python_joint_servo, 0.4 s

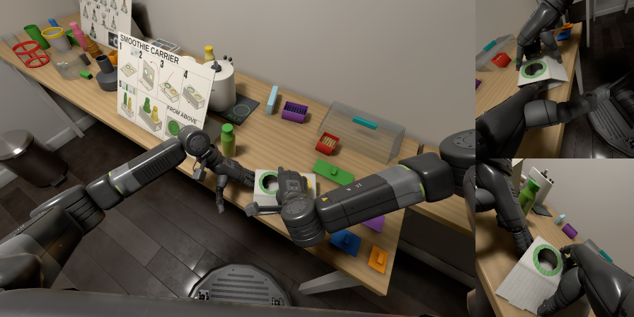R joints 76 32 -123 128 5 -91 120, 368 -104 33, 24 -1 -97, 97 -4 24, 79, tips 14 -14 122, 16 116 119, 6 44 69, -10 41 61, -21 40 56. L joints 40 28 -57 93 75 -74 -31, 366 46 -3, -25 6 -97, -12 99 9, 96, tips 112 -17 71, 26 -142 99, 7 -159 95, -15 -150 91, -23 -33 62. Torso joints 307. Base. Camera 76 5 608, 57 4 -82, 6 -100 0
right.servo_j([1.333, 0.552, -2.155, 2.240, 0.087, -1.591, 2.086])
right.gripper.move(0.079)
right.move_thumb(0.014, -0.014, 0.122)
right.move_index(0.016, 0.116, 0.119)
right.move_middle(0.006, 0.044, 0.069)
right.move_ring(-0.010, 0.041, 0.061)
right.move_little(-0.021, 0.040, 0.056)
left.servo_j([0.705, 0.487, -0.988, 1.625, 1.302, -1.298, -0.539])
left.gripper.move(0.096)
left.move_thumb(0.112, -0.017, 0.071)
left.move_index(0.026, -0.142, 0.099)
left.move_middle(0.007, -0.159, 0.095)
left.move_ring(-0.015, -0.150, 0.091)
left.move_little(-0.023, -0.033, 0.062)
torso.move(0.307)
base.move(0.000, 0.000, 0.000)

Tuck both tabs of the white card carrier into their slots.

right.servo_j([1.364, 0.574, -2.118, 2.242, 0.193, -1.540, 2.042])
right.gripper.move(0.081)
right.move_thumb(0.014, -0.017, 0.122)
right.move_index(0.016, 0.117, 0.119)
left.servo_j([0.781, 0.442, -1.061, 1.625, 1.215, -1.426, -0.397])
left.move_index(0.027, -0.146, 0.094)
left.move_middle(0.005, -0.158, 0.096)
left.move_ring(-0.016, -0.137, 0.105)
left.move_little(-0.023, -0.033, 0.063)
